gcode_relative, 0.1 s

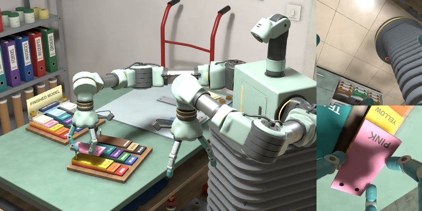R 643 -245 937, 7 8 -99, 70 70 10, 60, tips 0 -45 147, 28 20 146, -28 20 146. L 427 150 1050, 0 0 -100, 0 -100 0, 142, tips 0 82 147, 71 -41 147, -71 -41 147. Base. Camera 976 1303 1840, -33 -84 -43, -93 38 -1

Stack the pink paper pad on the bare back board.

T1 G91 G1 X0.0 Y0.0 Z0.0 A0.0 B0.0 C0.0 S45.6
